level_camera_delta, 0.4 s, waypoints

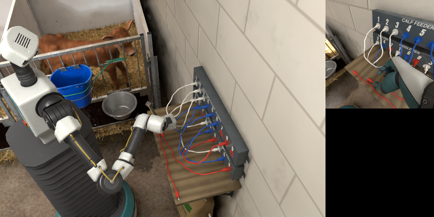R -66 1187 976, -34 86 38, 84 9 54, 11, tips 15 28 125, 15 65 126, 6 44 74, -10 40 66, -22 39 60. Base. Camera 1350, -4 74 67, 100 5 0

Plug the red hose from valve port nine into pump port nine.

R480610518528526501499t500500500i500500500m500500500r500500499l500500500 B500500500
